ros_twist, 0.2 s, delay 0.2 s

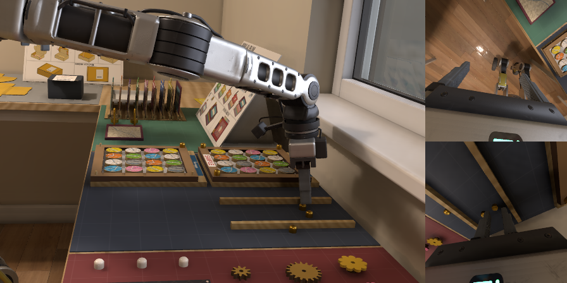R 540 -497 32, 11 -14 -98, 81 59 0, 24. L 324 240 249, 0 0 -100, 0 -100 0, 110. Base. Camera -228 -1014 384, 67 69 -27, 73 -68 7

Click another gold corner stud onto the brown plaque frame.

right_twist: {linear: {x: 0.000, y: -0.001, z: -0.037}, angular: {x: 0.00, y: 0.04, z: 0.05}}
right_gripper: {position: 0.024}
left_twist: {linear: {x: 0.000, y: 0.000, z: 0.000}, angular: {x: 0.00, y: 0.00, z: 0.00}}
left_gripper: {position: 0.110}
cmd_vel: {linear: {x: 0.000, y: 0.000}, angular: {z: 0.00}}
